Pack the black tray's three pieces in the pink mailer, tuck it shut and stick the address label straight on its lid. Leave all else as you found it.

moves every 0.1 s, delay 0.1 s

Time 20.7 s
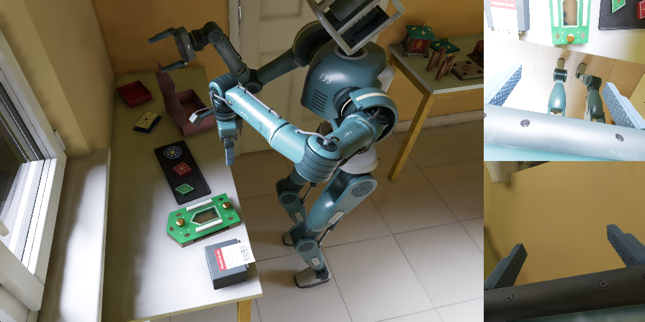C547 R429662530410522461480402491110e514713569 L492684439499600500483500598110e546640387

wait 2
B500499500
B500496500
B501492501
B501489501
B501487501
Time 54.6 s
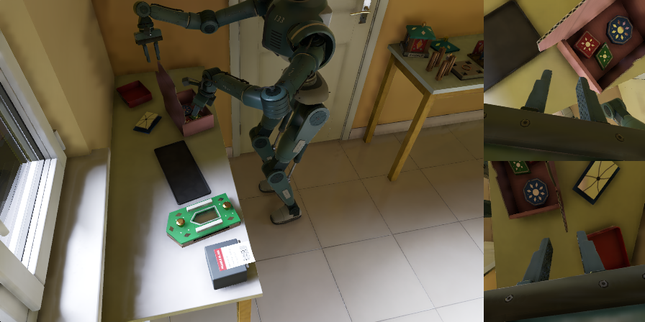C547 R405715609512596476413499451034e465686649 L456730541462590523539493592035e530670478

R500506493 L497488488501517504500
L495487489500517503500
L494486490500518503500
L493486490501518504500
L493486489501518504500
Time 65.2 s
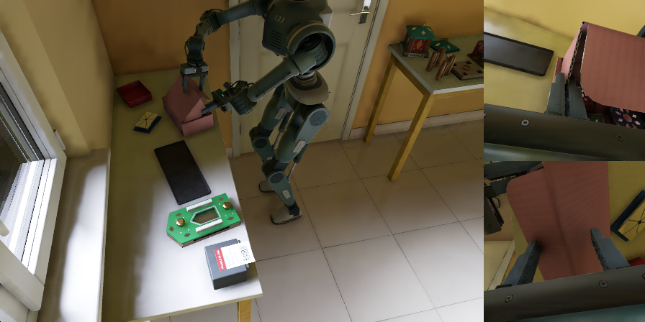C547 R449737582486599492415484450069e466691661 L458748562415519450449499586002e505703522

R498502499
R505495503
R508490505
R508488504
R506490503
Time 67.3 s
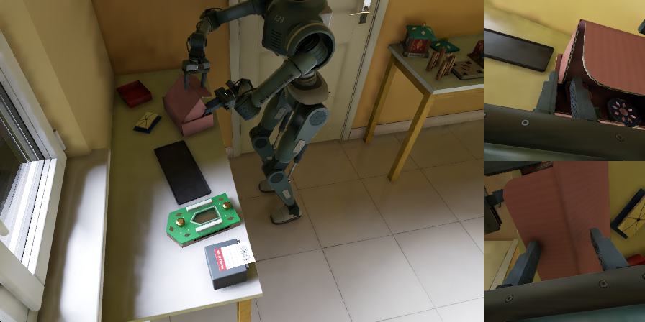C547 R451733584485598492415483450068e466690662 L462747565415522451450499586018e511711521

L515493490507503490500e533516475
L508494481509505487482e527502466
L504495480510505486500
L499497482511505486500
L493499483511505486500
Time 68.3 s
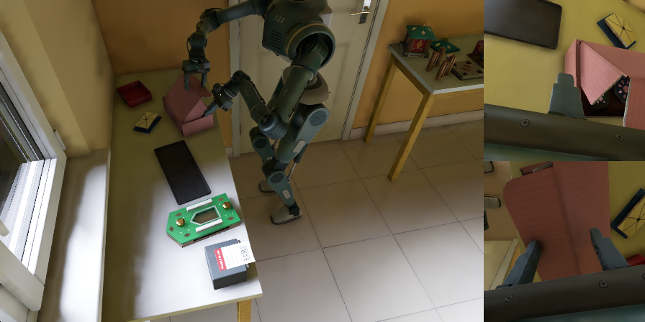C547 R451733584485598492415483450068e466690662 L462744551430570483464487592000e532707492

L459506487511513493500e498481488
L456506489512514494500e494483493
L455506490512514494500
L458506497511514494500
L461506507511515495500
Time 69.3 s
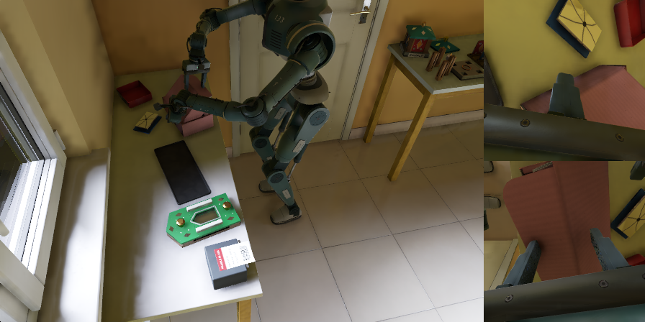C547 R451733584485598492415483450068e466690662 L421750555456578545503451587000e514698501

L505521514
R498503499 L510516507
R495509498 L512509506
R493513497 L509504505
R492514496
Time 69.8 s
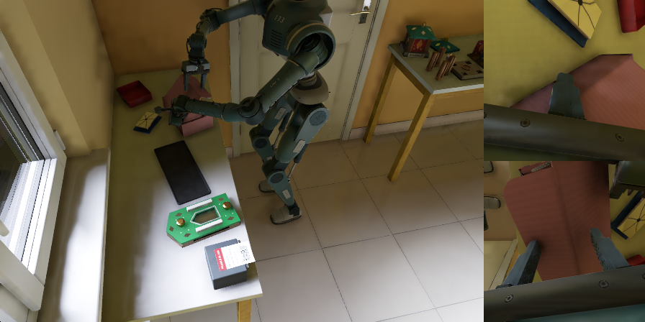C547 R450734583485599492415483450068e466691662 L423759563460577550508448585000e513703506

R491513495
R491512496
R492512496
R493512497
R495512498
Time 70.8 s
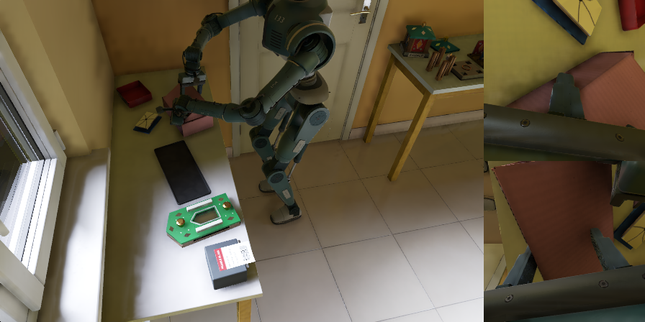C547 R446747581485599492415483450068e468695659 L424759563460577550508448585000e513703506

R504508503
R505507503
R506508504501500497500
R507508505504500492500
R508508505506500489500
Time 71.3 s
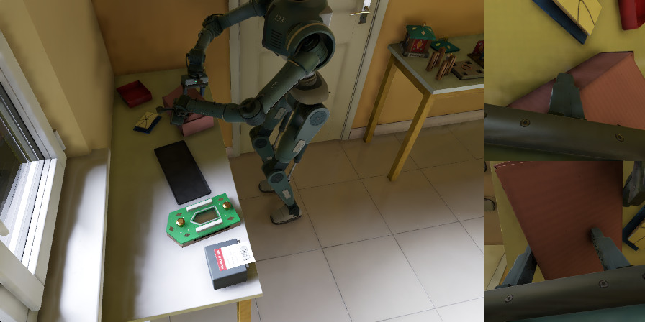C547 R448750582485598491415483450070e469697661 L424759563460577550508448585000e513703506

R509509505507500488500
R509511505507500488512
R508513505507500489500
R508514505506500489500
hold
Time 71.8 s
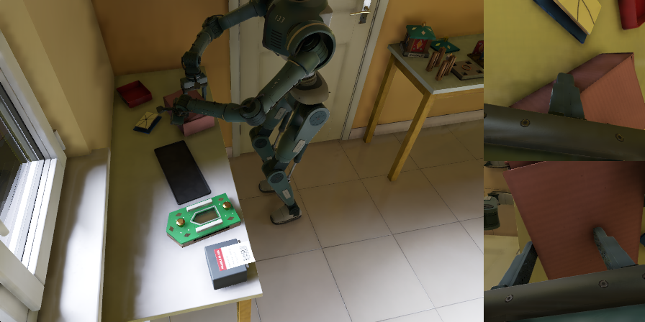C547 R452753584501600501414501449080e469698657 L424759563460577550508448585000e513703506

hold
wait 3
R501502501501500499500
hold
hold
R504495503502500497500 L499496496
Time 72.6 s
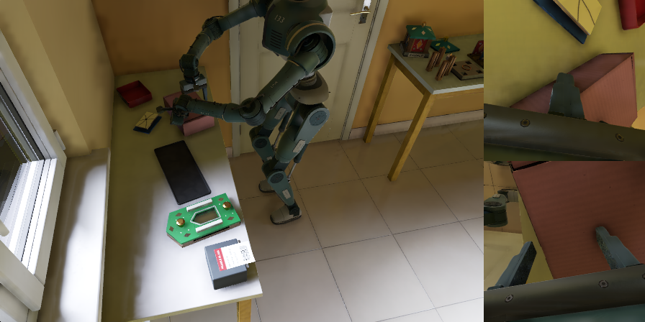C547 R452754584505600503414506449082e469698655 L424759563460577550508448585000e513703506

R509488505503500496500 L498489490
R520485511502500497500 L498479482501499500500e503488486
R529489517501500497500 L500473476502498500530e507486480
R525500514 L507471472504494501500
R514510508 L514473472507490502500
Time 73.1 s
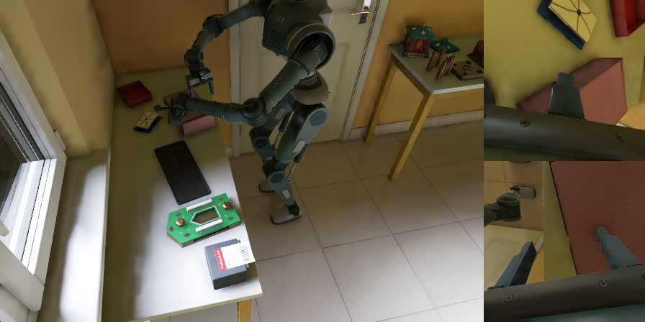C547 R461749590510599506414511449082e469697660 L424749555458575551506447584002e515699500

R507516503 L519477473509488503500
R503515501e502503501 L521480476509487504500
R500509500 L522482478509487503500
R500503500 L522482478510487503500
R501494501 L521482478509488503500
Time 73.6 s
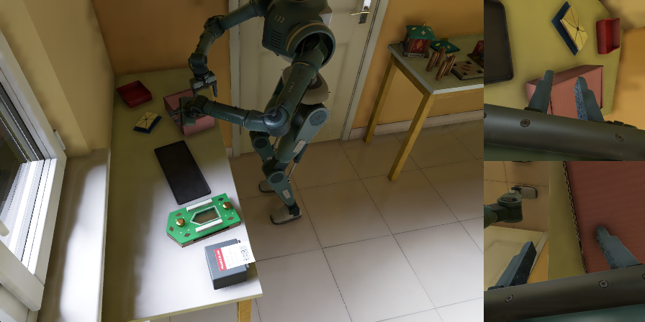C547 R464754591510599506414512449082e470700662 L435737541442564550491434574030e533696484

R500484501501501500460 L520484479508489503500
R493470503500502500460 L514488485506491502500
R485462506499504500460 L508492491504495501500
R472465512498509500460 L504496496502498501500
R461471516498512500460
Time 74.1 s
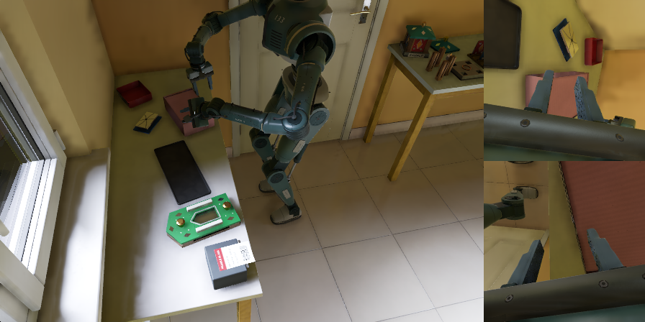C547 R459741593510599505412511454056e468695664 L443730533431556547483425564030e548693476

R456474518498513501460
R455476518498513501460
R455477517497513501467
R459479515497512501500
R469484512498509501500
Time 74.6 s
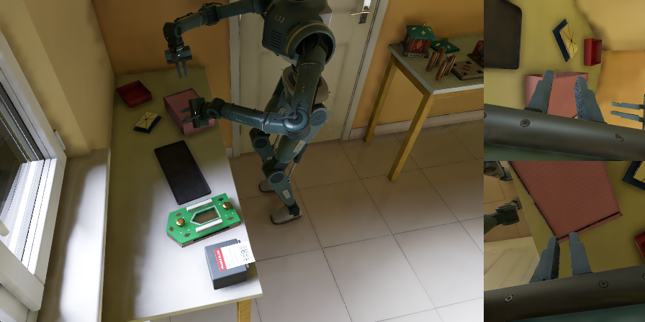C547 R435728602510600498403509476011e466687668 L443730533431556547483425564030e549692476

R480490508499506501500
R491496504500503501500
R497499501
R500500500
hold
B500500501
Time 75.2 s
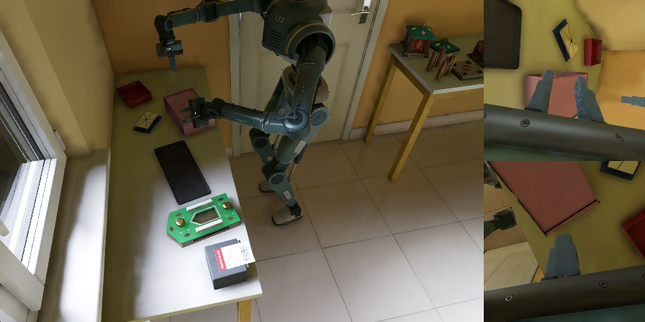C547 R428724605508600496402508484000e465683669 L443730533431556547483425564030e549692476

B501503509
B502510525
B503517541
B504523554
B505527563
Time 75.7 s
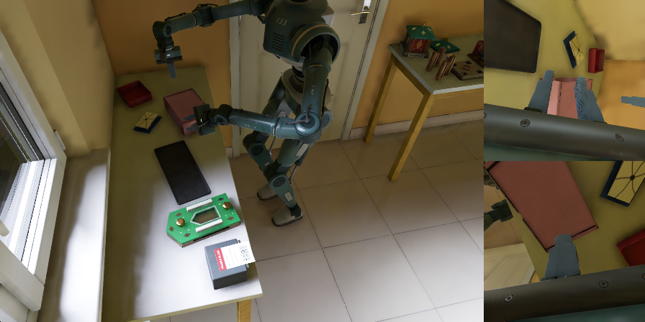C547 R429724588509600496403507475000e461683658 L451730517427556540477425562030e558692471

B505528566
B505527564
B504523555
B503517543
B502510526
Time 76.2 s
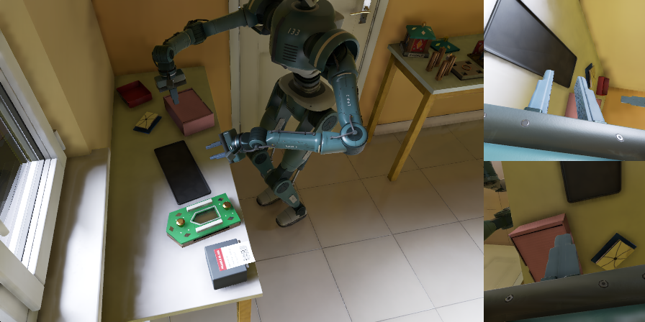C547 R438724542509600499412508454000e453683617 L476730478420555523464425555030e592692459

B501504510
hold
hold
hold
hold
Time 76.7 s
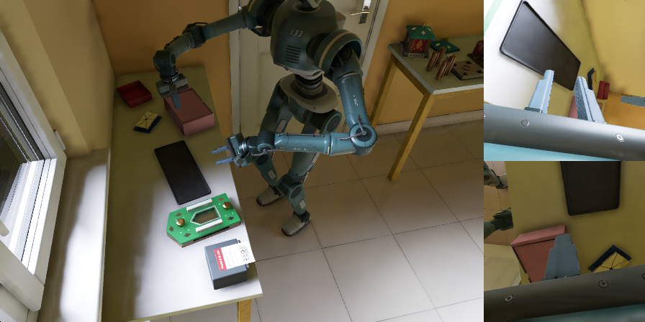C547 R440724537509600499413507451000e453683609 L480730474419556520462425554030e598692458

hold
hold
R499501508500503500500 L504502494501498501500
R498501517499506499500 L508504485502496502500
R496502531498511499500 L515506474504493503500
R494504543498515498500 L521508464506490504500
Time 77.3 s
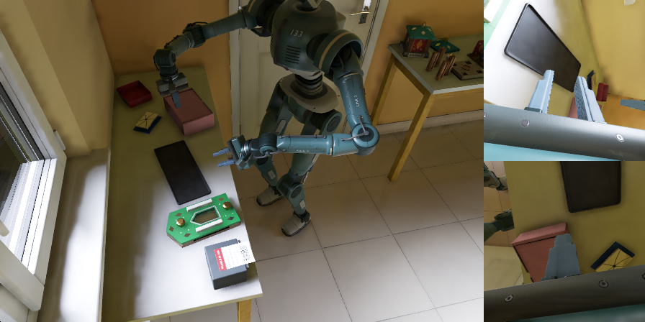C547 R439724541510600498411508455000e452684613 L481731471418554519461424552030e601692458

R494505550498517498500 L524511458506489505500
R494504551498517498500 L525511457506488506500
R493504551498517497500 L526512456507488506500
R493505551499518497500 L526512456507488506500
R493505551499518498500 L525512456507488505500
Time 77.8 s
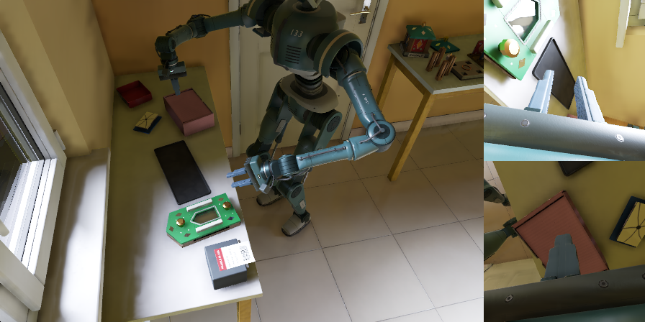C547 R436726567511599490402510484000e455687641 L495737449411544507460415534030e614692461

R493504551498518498500 L525511456507488505500
R493504549498517498500 L526511456506488506500
R493504547498516498500 L527512455506487506500
R494503535499512498500 L526512455507487506500e502517512
R496502522499508499500 L525511456507488506500e497518511
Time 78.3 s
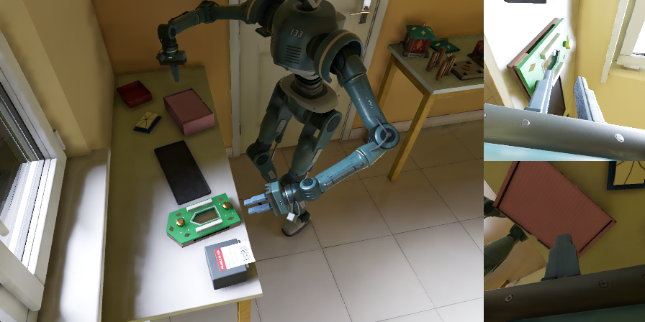C547 R432729594510598483402513517000e465681667 L509743425407534491465408514030e621703469

R498501510500504499500 L525512456507488505500e493520511
L525513456507488505500e488518508
R500500500 L514513460505490504500
L501513468503493503500
L492510480502496502500
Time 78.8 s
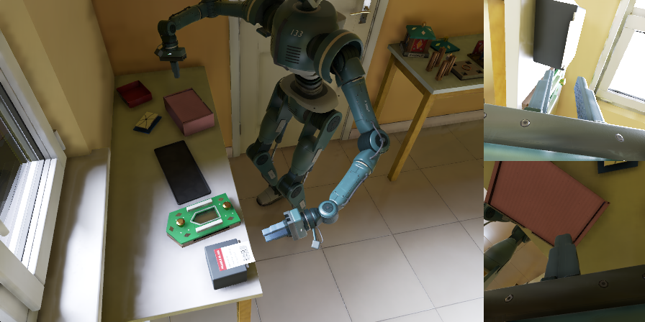C547 R431729600511598482404515524000e467678672 L522750402407527475473404495030e615712473

L489507491501498501500
L492503497
hold
hold
hold
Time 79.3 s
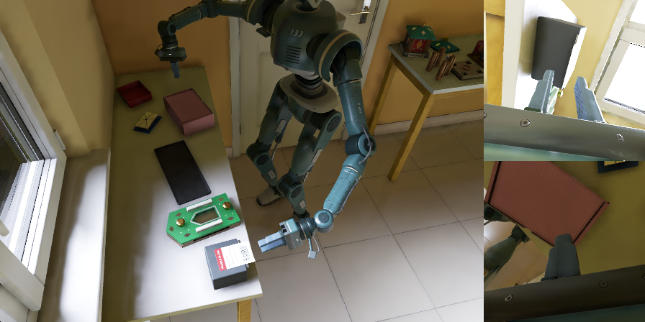C547 R431729600511598482404515524000e467678672 L519753396408526472476403493030e606714472

L493502497500500499490
L486503494500499499484
L483502493
L482502494
L484501494
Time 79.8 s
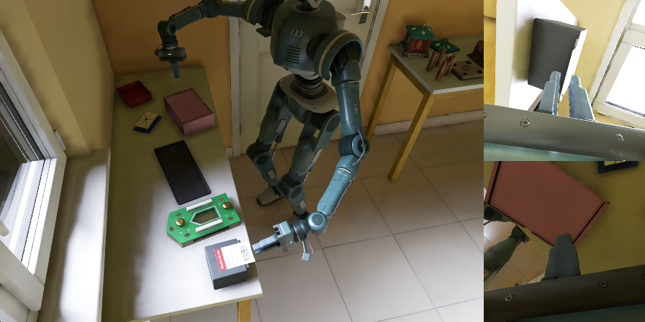C547 R431729600511598482404515524000e467678672 L513754394408526471475404492014e600714471

L487501496
L493500498
hold
hold
L500500500500500500486
hold
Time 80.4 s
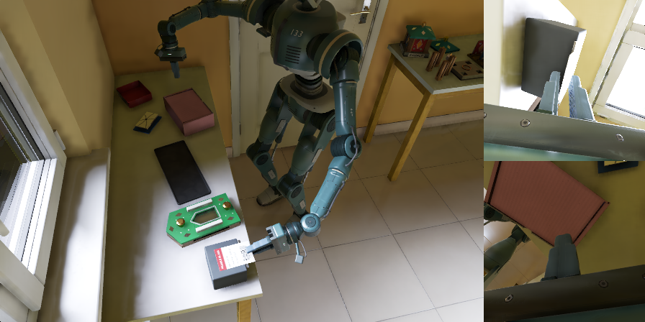C547 R431729600511598482404515524000e467678672 L508754392408526471475404492014e593713470

hold
hold
L501505500
L500501499
L500495499
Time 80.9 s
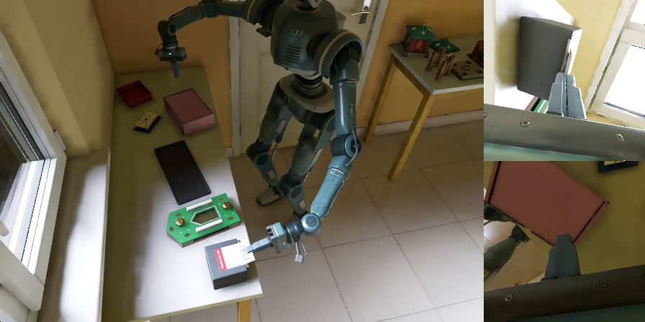C547 R431729600511598482404515524000e467678672 L508752392408525471476403493000e593713470

L499484499
L499475499
L501471500e520486492
L501471501e520484491
L501476501
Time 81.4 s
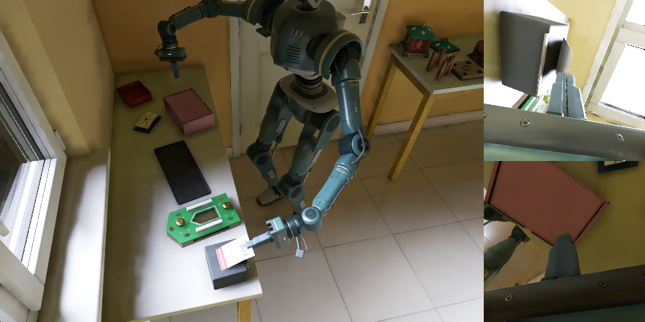C547 R431729600511598482404515524000e467678672 L508743392408526471475404492000e600709468

L501484501
L501492500
hold
hold
L497499508500502501500
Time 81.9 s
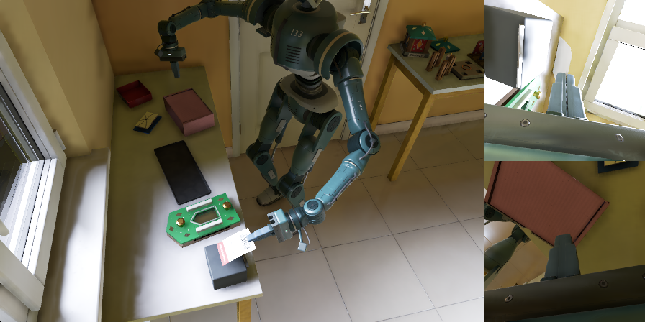C547 R431729600511598482404515524000e467678672 L508735392408527471475404492000e605705465

L493497519500504500500
L488494534500507500500
L484493546500510500500
L482493552500511500500
L481493554500512500500e509494499
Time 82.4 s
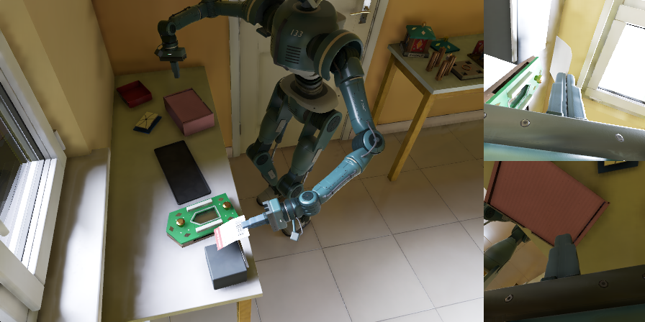C547 R431729600511598482404515524000e467678672 L503733406406526480474404495000e610705466

L480494556500512500500
L481495554500512501500
L481497555501512501500
L481497555500512500500
L480497555500512500500e493498496
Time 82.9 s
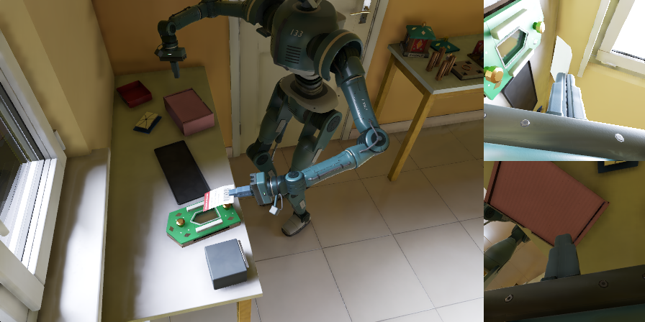C547 R431729600511598482404515524000e467678672 L492730436403526501474403500000e612704466

Re500496501 L481499554500512500500
L482500554500512500500
L482500556500512500500
L481500556500512500500
L481500555500512500500
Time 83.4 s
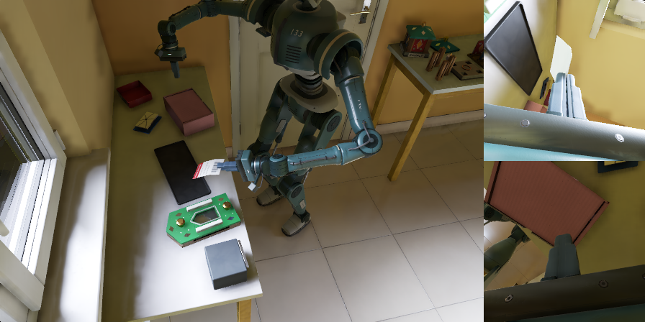C547 R431729600511598482404515524000e467677672 L482730466406526523475403506000e606704465

L482500555500512500500
L482500554500511500500e474505500
L482501555501512500500e471505501
L482501554501512500500e469506504
L483500553500511500500
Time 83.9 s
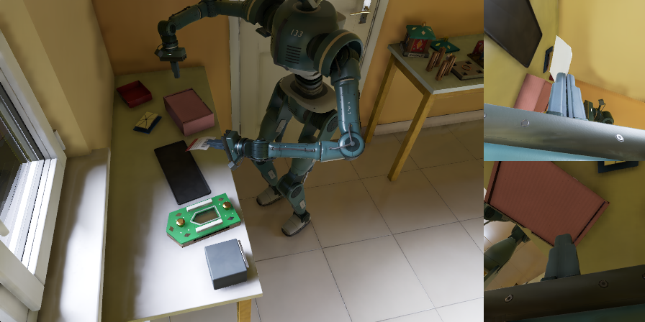C547 R431729600511598482404515524000e467678672 L471730496413526543477403511000e593708465

L483500555500512500500
L483501554500512500500
L482501555500512500500
L482500554499511500500
L483500553500511500500e463504518
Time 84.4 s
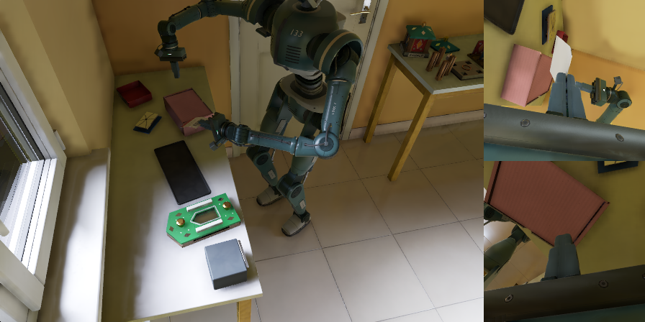C547 R431729600511598482404515524000e467678672 L461731526425526561480403516000e574712471

L483500554500512500500e462504522
L483501554500512500500e462504527
L483501554500511500500
L483500553500511500500
L484502550500511500500
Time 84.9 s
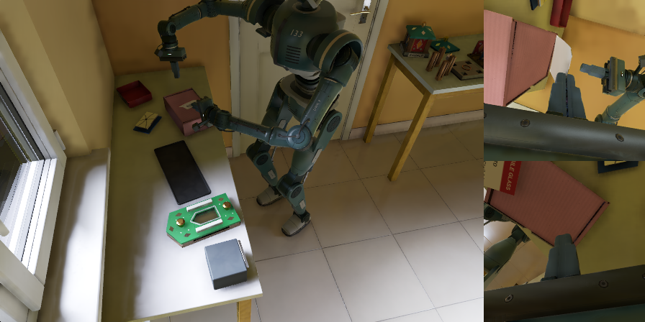C547 R431729600511598482404515524000e467678672 L451731555440526576484403520000e553714485

L485505545500509500500
L490509531500505500500
L494512517500502500500
L498509505
hold
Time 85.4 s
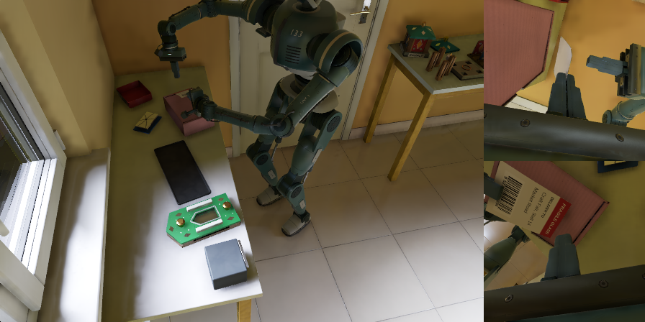C547 R431729600511598482404515524000e467678672 L444735576451525583487403522000e540716502

hold
L500500500
L499501500
L498506500
R500501499 L498511500499500500500
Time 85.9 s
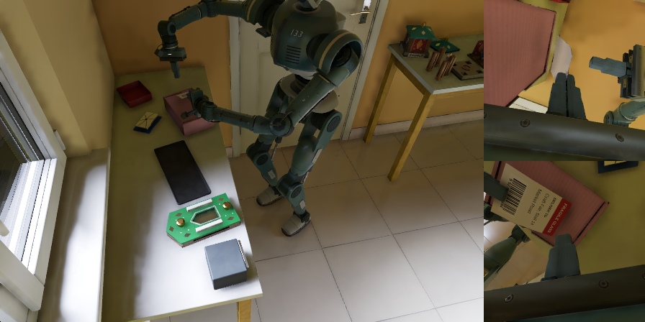C547 R431729600511598482404515524000e467678672 L444736576451525583487403522000e540716503

R502506496 L499514500
R505514492 L500514499
R510526485 L501514498
R512535481 L501512497
R510536484 L502512497e501501502
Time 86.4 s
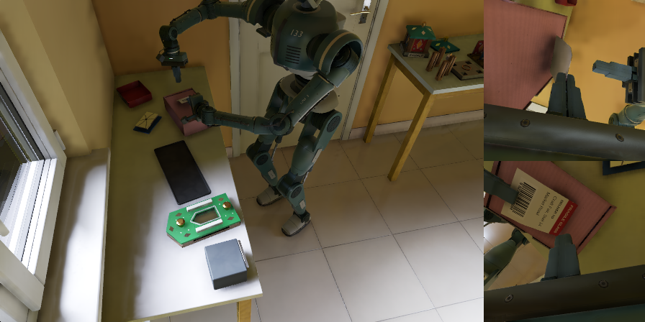C547 R433735596511598482404515524000e467680670 L443743575451526583487403523000e541718506

R505532491 L502512496e501501501
R502528496499500501500 L502512496
R501524498 L501510497
R500517499 L500505499
R500511499 L501502500
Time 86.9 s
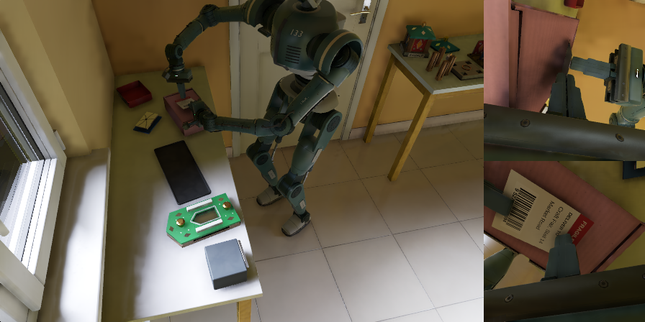C547 R436752591510598482404514524000e466687667 L444749573451526583487404523000e542719508

R500506500
hold
L500500499
hold
L500500499500501500512
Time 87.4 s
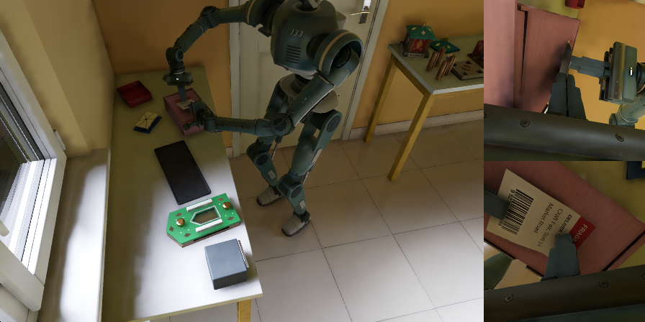C547 R436755591510598481404514523000e466688666 L444750574451526583487404523000e542720508

hold
hold
hold
L500500499
L502499496
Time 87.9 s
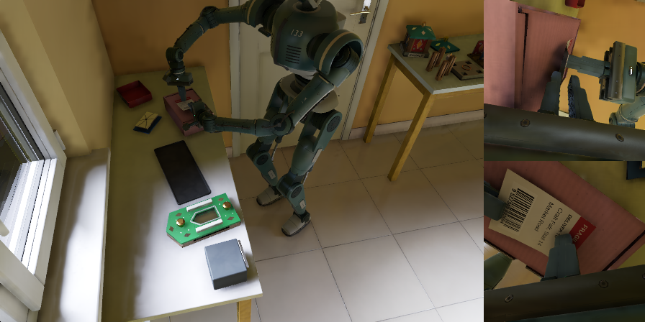C547 R436755591510598481404514524000e466688666 L445749573451526583487403523012e542719508

L505497492
L507495488
R500501501 L508493485
R500495501 L511486480
R501489500 L514480476500500500538
